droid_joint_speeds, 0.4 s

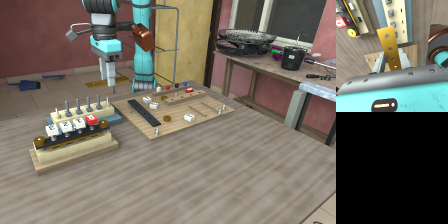R joints 55 8 93 1 79 -130, 452 -553 141, 1 0 -100, -97 25 0, 35. Camera 1017 -971 402, -55 69 -47, 77 64 5

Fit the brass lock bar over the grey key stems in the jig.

[0.17, 0.12, -0.04, 0.00, -0.08, -0.17, 1.00]
